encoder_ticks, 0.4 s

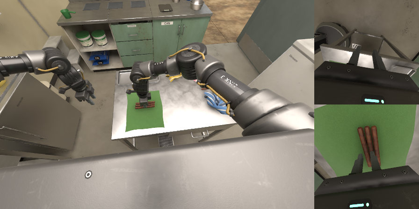R joints 80 -8 -113 69 -66 -2 80, 498 29 884, 1 0 -100, 100 -1 1, 22. L joints 93 41 -117 96 -65 0 54, 521 339 962, 0 0 -100, 100 0 0, 36. Torso joints 857. Base. Head -7 60. Camera 117 -7 1536, 49 -6 -87, -12 -99 0
2955,1952,760,2835,1297,2020,2954,22,3111,2520,716,3140,1306,2048,2665,36,857,0,0,2048,1969,2733

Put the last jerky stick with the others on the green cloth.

3001,2022,768,2923,1288,2033,2967,22,3111,2519,716,3140,1305,2048,2664,36,857,0,0,2048,1969,2733
